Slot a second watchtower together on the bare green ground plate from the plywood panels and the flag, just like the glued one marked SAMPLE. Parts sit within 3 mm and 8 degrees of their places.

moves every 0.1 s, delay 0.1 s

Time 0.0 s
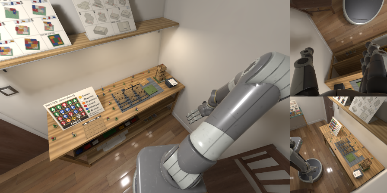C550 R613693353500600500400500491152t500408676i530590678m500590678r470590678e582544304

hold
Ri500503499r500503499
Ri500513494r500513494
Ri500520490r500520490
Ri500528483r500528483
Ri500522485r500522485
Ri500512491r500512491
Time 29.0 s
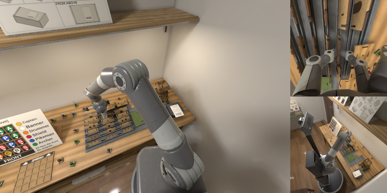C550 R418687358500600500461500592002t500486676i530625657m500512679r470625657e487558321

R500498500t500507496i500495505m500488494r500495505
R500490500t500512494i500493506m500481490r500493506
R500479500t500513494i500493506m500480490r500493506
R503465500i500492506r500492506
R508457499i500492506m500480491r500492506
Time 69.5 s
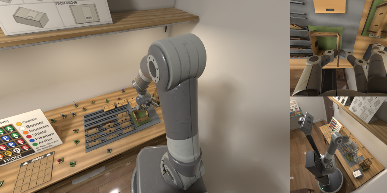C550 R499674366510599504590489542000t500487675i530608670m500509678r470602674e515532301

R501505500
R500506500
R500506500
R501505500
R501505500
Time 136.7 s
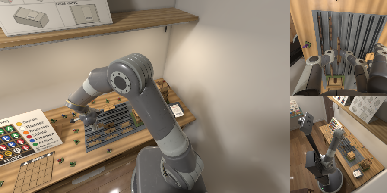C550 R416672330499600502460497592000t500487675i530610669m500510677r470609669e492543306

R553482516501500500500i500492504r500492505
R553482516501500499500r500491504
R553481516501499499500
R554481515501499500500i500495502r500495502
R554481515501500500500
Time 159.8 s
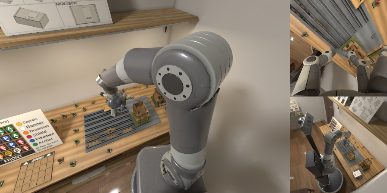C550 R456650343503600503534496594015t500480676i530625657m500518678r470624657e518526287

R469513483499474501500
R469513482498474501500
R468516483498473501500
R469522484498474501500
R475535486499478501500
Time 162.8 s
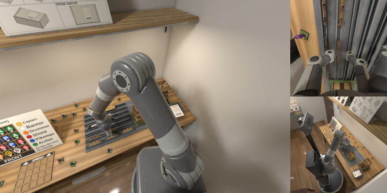C550 R432691327500600499460500592000t500488676i530622659m500511678r470623659e491546309

R502461500500501500500t500513494i500492506m500480491r500492506
R505451502501503499500i500492506r500492506
R513446507501508499500i500492506r500492506
R521448512501514499500i500492505r500492505
R531459517501521499500i500492505r500492505
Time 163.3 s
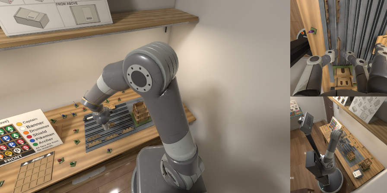C550 R435667330500600501469499595000t500488675i530611668m500511677r470611668e503535299

R538471520501526499500i500494504r500492505
R540478522502528498500i500493504r500492505
R541480523502528498500
R541480523502528498500i500498501
R541480523502528498500i500498501r500499500
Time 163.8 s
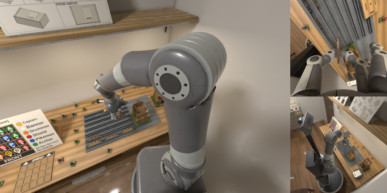C550 R456651341503600504519495598000t500488675i530600674m500511677r470600675e517527288

R541480523502528498500
R541480523502527498500
R541480523503527498500i500498500r500497501
R541481523503528498500
R540483523502527499500i500498501r500496501
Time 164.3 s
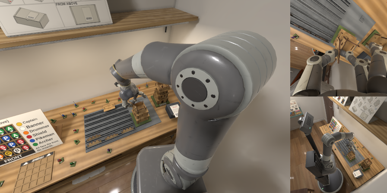C550 R479640354507600506566491574000t500488675i530598675m500511677r470598675e525524280

R538488522502526499500i500497501r500497501
R531503518502521498500
R521519512501514498500
R510524506501507499500
R504520502
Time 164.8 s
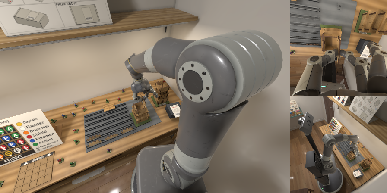C550 R495641363511599505589488543000t500488675i530595676m500511677r470594676e527524282

R501510500
hold
R500500500500500500500
hold
R500500500
R500501500
R500502500500500501500
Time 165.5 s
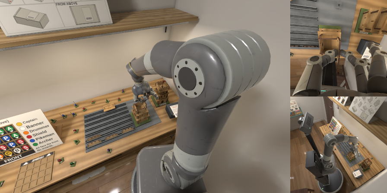C550 R496645364511599505590488543000t500488675i530595676m500511677r470594676e526525285

R501504500
R501504500
R500505500
R500505500
R500505500
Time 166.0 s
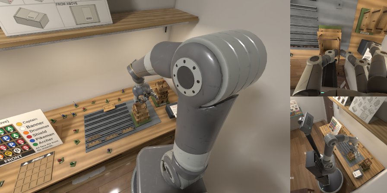C550 R496648364510599505590488543000t500488675i530595676m500511677r470594676e526525286

R500505500
R500505500
R500505500
R500505500
R500505500
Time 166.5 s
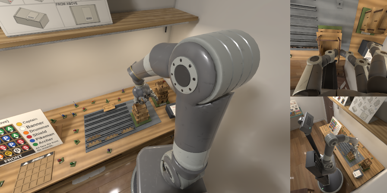C550 R496651364510599505590488542000t500488675i530595676m500511677r470594676e525525287

R500505500
R500506499
R500506499
R500505500
R500504501
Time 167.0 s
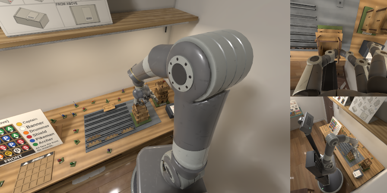C550 R496654363510599505590488543000t500488675i530595676m500511677r470594676e524526289

R500505500
R500505500
R500505500
R501505500
R501505500
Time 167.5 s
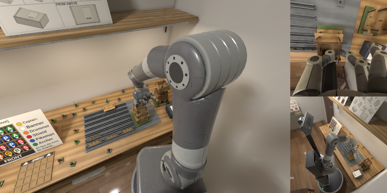C550 R496657364510599505590488543000t500488675i530595676m500511677r470594676e523527290

R500505500
R500504500
hold
hold
Rt500506498m500490496
Rt500501500m500499500
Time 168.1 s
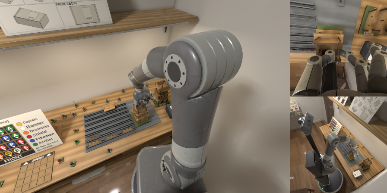C550 R496658364510599505590488543000t500489675i530595676m500511677r470594676e523527292

Rt500498500m500501500
Rt500497500m500502500
Rt500496500m500503500
Rt500493500i500509496m500505500r500509496
Ri500519490r500519490
Ri500520489r500520489
Ri500517488r500517488
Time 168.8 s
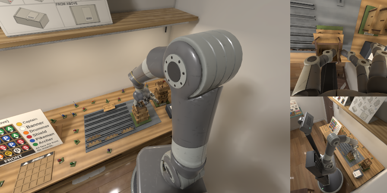C550 R496659364510599505590488542013t500481676i530607670m500517678r470607670e523527292

Ri500512491r500513490
Ri500509493r500509492
R500499500r500506495
R500493500i500502498
R500483500
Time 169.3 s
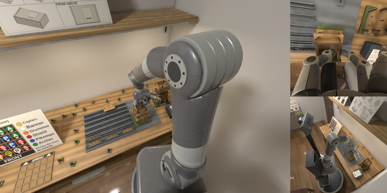C550 R496658364510599505590488542015t500480676i530623658m500518678r470623658e523527292

R497471500499497500500t500492500i500501499m500509500
R491459502499491500500t500483500m500517500
R485464505499484500500t500476500m500524500
R479483506498477500500t500472500m500527500
R474501508498473500500t500478500m500520500
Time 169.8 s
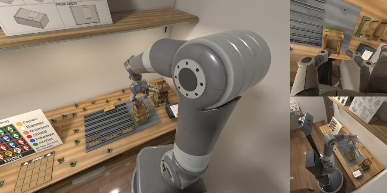C550 R491642365509599506581489558051t500463676i530624657m500537678r470624657e526525285

R473510509498472500500m500512500
R474513507498472500500
R474514507498472500500
R475515507498472500500
R475515508499472501500
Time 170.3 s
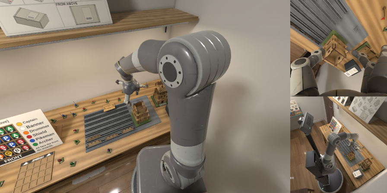C550 R476648369506600506538492592084t500445676i530624657m500552678r470624657e521528294

R474514508499472501500
R475514507499473500500
R474515507499473501500
R474514507498472501500
R475514508498472500500
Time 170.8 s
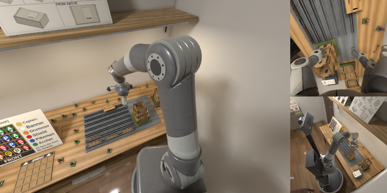C550 R462656373503600505484495599084t500445676i530624657m500552678r470624657e515534305

R475515508499473501500
R475515507499473501500
R475514508499472500500e494518524
R474514508498472501500e493519524
R474514508498473501500e491520521
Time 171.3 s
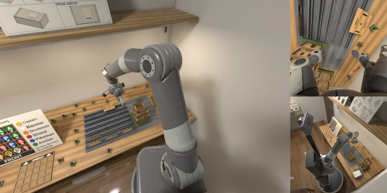C550 R447664377501600502434499575084t500445676i530624657m500552678r470624657e510543318

R474514507499473501500
R475514507499473500500
R474514508499472500500
R474515508498472501500
R474515507498473501500
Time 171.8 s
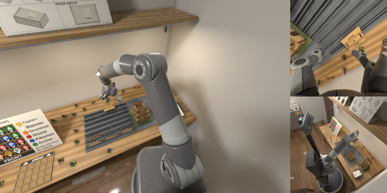C550 R434671381500600499407500536084t500445676i530624657m500552678r470624657e503555329

R474514507499473500500
R474515508499472500500
R475516507499473501500
R477518507499475501500
R480519506499479501500
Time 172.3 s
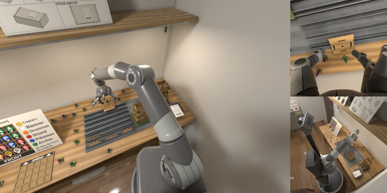C550 R418681386501600495403500478084t500445676i530624657m500552678r470624657e494572337

R486520504500485500500
R493519501500492500500
R497514500500497501500
R500506500501499501500
hold
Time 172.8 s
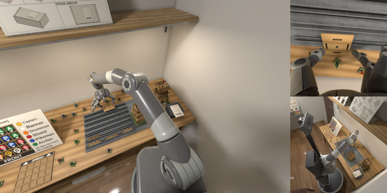C550 R413690387502600494409500458084t500445676i530624657m500552678r470624657e487583340

hold
R500500500
R500503500
R501507499499500500500
R501510498
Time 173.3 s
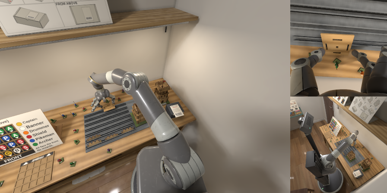C550 R413691387502600495409500458084t500445676i530624657m500552678r470624657e487583340

R501511498499500501500
R501508498
R501503500
hold
Rt500505500m500495500
hold
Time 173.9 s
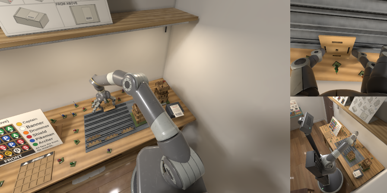C550 R413695386501600494409499458084t500445676i530624657m500552678r470624657e488585341

Rm500495500
Rt500505500m500495500
Rt500505500m500495500
Rt500505500m500495500
Rt500505500m500495500
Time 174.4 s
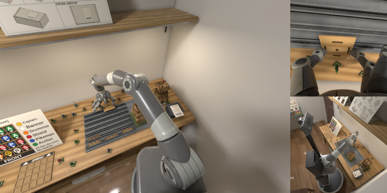C550 R413695386501600494409499458073t500450676i530624657m500546678r470624657e488585341

Rt500500499m500495500
Rm500495500
Rt500508499i500498502m500488498r500498502
Rt500517498i500493506m500476495r500493506
Rt500525496m500466490
Ri500492506r500492506
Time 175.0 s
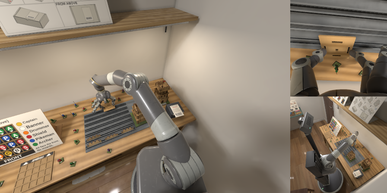C550 R413695386501600494409498458070t500450676i530622659m500544678r470622659e488585341

Ri500492506r500492506
Ri500492506r500492506
Ri500492505r500492505
Ri500492505r500492505
R501495499i500492505r500492505
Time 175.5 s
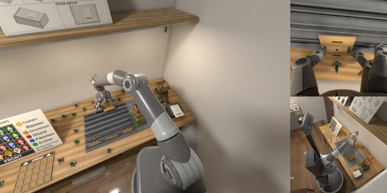C550 R413695386501600494409498458070t500450676i530610668m500544678r470610668e488585341

R501485499i500492505r500492505
R500470500
R501456500
R504448499500502499500
R508444497501505499500
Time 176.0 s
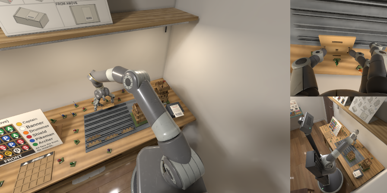C550 R414682386501600494409498458070t500450676i530600675m500544678r470600674e490578339

R515447494502510499500e518464486
R526453491503515498500
R536465488505520497500
R540479486506524497500
R543488485506526497500
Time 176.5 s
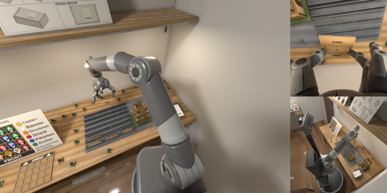C550 R422658383502600499403501476070t500450676i530600675m500544678r470600675e500556329

R543491485506526497500
R543491485505525497500
R543490485505525497500
R543490486506526496500
R543490486506526496500
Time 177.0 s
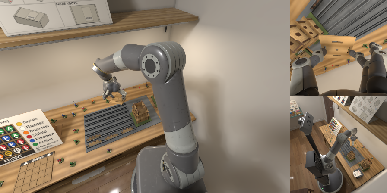C550 R449650374509599509405506531070t500450676i530600675m500544678r470600675e512538312

R542491485506525497500
R543491486506525497500
R542491486506525496500
R540491486506525496500
R537495487505523497500
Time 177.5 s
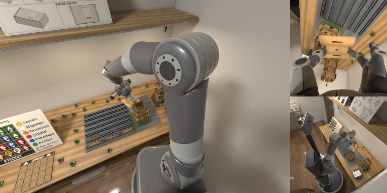C550 R473645366520597515432503573070t500450676i530600675m500544678r470600675e519529295

R532502490504519497500
R522510494502513498500
R510515497501506499500
R503513499
R500506499500500499500
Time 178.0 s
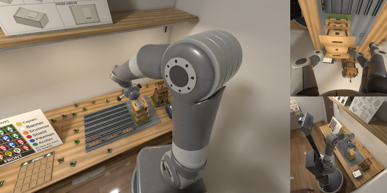C550 R488647362527595514457499590070t500450676i530600675m500544678r470600675e522527290

hold
hold
hold
R500500501
R500501501
R500502500500500501500
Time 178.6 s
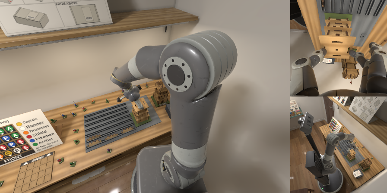C550 R488649362528595514458499591070t500450676i530600675m500544678r470600675e521527291

R500503500
R501503500
R501505500
R500505499
R500504499
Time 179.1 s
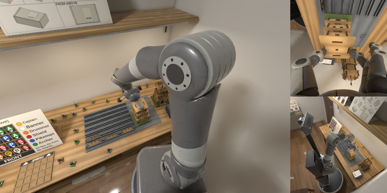C550 R488651362528595514457499591070t500450676i530600675m500544678r470600675e521527292

R500503500
hold
hold
R500500500
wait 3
Rt500523496i500501499m500468491r500500499
Rt500512499i500510494m500483497r500509494
R500501500t500497501i500519488m500504500r500516490
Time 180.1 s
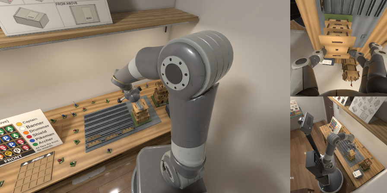C550 R488652361528595514458499591070t500450676i530599675m500544678r470599675e521527292

Rt500489500i500518488m500514500r500520487
Rt500488500i500512491m500517499r500517487
Rt500487499m500516499r500511491
Rt500490499i500505496m500506499
Ri500505496m500501500
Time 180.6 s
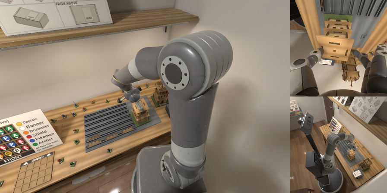C550 R488653361528595514458499591095t500440676i530618663m500558678r470622659e521527292

Rt500498500i500505496m500498500
Rt500503501i500504496
R500499500i500503497
Ri500503497
R500496500t500502500i500505496
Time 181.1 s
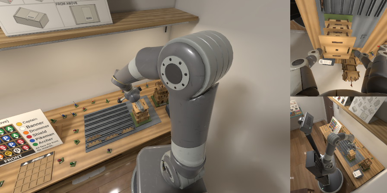C550 R488653361528595514458499591098t500437676i530621660m500559678r470625657e521527292

R500487500
R495482493499500501500i500503497
R483484478495501505500
R473489465492502508500t500505500m500492501
R468494459490502509500t500511500m500487501
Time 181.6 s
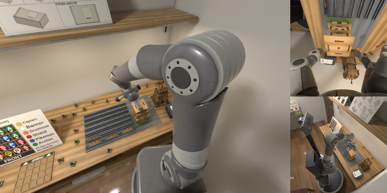C550 R484646357524596511458500591096t500439676i530625657m500559678r470625657e523526288

R466501457489502510500m500487500
R468512460490502510500t500509500m500488500
R473526467491502508500t500509500m500488500
R482542478493502505500t500511500m500488500
R490553487496501504500t500512500m500488500
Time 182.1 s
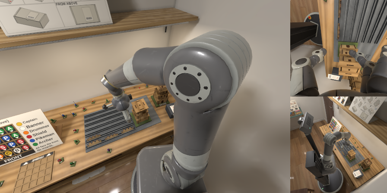C550 R467650335509599494460509591068t500451676i530625657m500542678r470625657e522526286

R495556493t500512500m500487500
R498553496499500502500t500512500m500487500
R499546498t500512500m500487500
R500537499t500512500m500494500
R500526499t500512500m500495500
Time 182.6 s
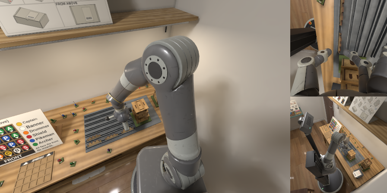C550 R464679331505599489461513591032t500467676i530625657m500523678r470625657e512534303

R500517499t500505498i500498502m500492497r500499501
R501508500t500502500i500500501m500498500r500501500
Rt500503499m500496499r500499500
Rt500510498i500497503m500488496r500496504
Rt500503500i500500499m500502500r500499500
